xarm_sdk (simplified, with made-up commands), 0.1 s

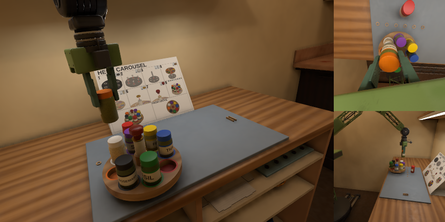R 976 223 230, 0 0 -100, 31 -95 0, 43. Base. Camera 512 258 372, 84 -37 -39, -44 -89 -11
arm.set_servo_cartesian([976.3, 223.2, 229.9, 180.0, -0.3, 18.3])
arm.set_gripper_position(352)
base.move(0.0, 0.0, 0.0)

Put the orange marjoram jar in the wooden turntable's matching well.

arm.set_servo_cartesian([934.8, 238.9, 227.5, 180.5, 0.0, 17.3])
arm.set_gripper_position(304)
base.move(0.0, 0.2, 0.0)
